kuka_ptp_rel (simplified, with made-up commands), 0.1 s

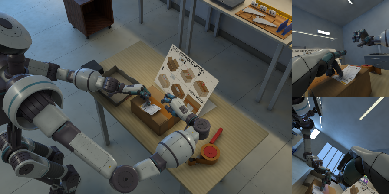R joints 37 59 -12 78 -30 87 93, 605 -430 268, 9 81 -59, 6 58 81, 16, tips 21 40 153, 30 76 155, 6 76 154. L joints 53 20 -65 102 10 -19 59, 617 -267 124, 14 -76 -64, -71 37 -60, 0, tips 81 -107 104, 25 -64 155, 9 -54 93. Torso joints 514. Base. Camera -133 -1112 1483, 43 49 -75, 74 -67 -1

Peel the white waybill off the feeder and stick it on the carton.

R: GRIP(18.1)
R: SET_thumb({thumb_x 0.2, thumb_y -2.1, thumb_z 0.0})
R: SET_index({index_x 0.1, index_y 2.1, index_z 0.5})
R: SET_middle({middle_x 0.0, middle_y 1.9, middle_z 0.0})
L: PTP_REL {A1 0.13, A2 0.02, A3 -0.01, A4 0.05, A5 0.11, A6 -0.09, A7 0.02}
L: SET_thumb({thumb_x -2.0, thumb_y 0.9, thumb_z -0.1})
